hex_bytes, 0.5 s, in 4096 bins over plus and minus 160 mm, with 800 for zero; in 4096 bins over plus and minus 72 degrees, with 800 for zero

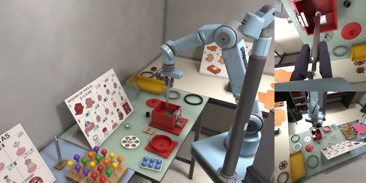R 165 657 1211, 0 100 -1, -86 0 50, 20. Base. Camera 918, 0 50 86, 100 0 0

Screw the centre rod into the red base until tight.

8567D07FF8077FB1ABB91800800800
